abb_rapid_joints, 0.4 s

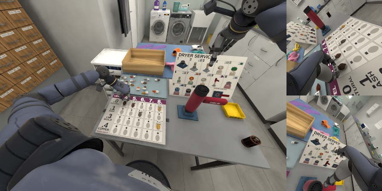R joints 99 18 -68 80 -118 97 -124, 622 -47 341, 0 0 -100, 100 0 0, 96, tips 15 -12 123, 21 106 124, 4 106 125, -13 107 122, -28 104 102. L joints 14 72 -19 106 102 -68 -56, 428 336 40, 0 0 -100, -32 95 0, 9, tips 15 -30 124, 16 -65 125, 6 -45 63, -10 -42 56, -22 -42 51. Torso joints 661. Base. Head 27 49. Camera 120 36 549, 58 30 -75, 46 -89 0
T_ROB_R: MoveAbsJ [99.2,17.7,-67.9,80.5,-118.4,97.2,-124.3], vmax, fine, tool0;
T_ROB_R: g_MoveTo 96.0;
T_ROB_R: Set_thumb [15.0,-12.0,123.1];
T_ROB_R: Set_index [21.1,105.6,124.2];
T_ROB_R: Set_middle [4.0,106.3,125.3];
T_ROB_R: Set_ring [-12.5,106.7,121.6];
T_ROB_R: Set_little [-28.2,104.4,102.2];
T_ROB_L: MoveAbsJ [13.5,71.7,-19.2,106.3,101.7,-67.8,-56.0], vmax, fine, tool0;
T_ROB_L: g_MoveTo 9.4;
T_ROB_L: Set_thumb [15.1,-30.5,124.1];
T_ROB_L: Set_index [15.8,-64.6,125.5];
T_ROB_L: Set_middle [6.4,-45.1,62.9];
T_ROB_L: Set_ring [-10.0,-42.0,56.0];
T_ROB_L: Set_little [-21.9,-41.8,50.7];
Set_torso [660.7];
Set_base [0.0,0.0,0.0];
Set_head [27.5,48.8];

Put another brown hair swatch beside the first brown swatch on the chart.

T_ROB_L: MoveAbsJ [13.1,71.1,-19.5,104.9,101.9,-67.8,-56.7], vmax, fine, tool0;
T_ROB_L: g_MoveTo 0.0;
T_ROB_L: Set_thumb [16.1,-40.0,121.6];
T_ROB_L: Set_index [17.0,-54.9,122.9];
T_ROB_L: Set_middle [6.4,-45.3,63.0];
T_ROB_L: Set_ring [-10.0,-42.6,55.9];
T_ROB_L: Set_little [-21.5,-41.8,50.6];
Set_base [-0.1,0.0,0.0];
Set_head [27.5,48.7];
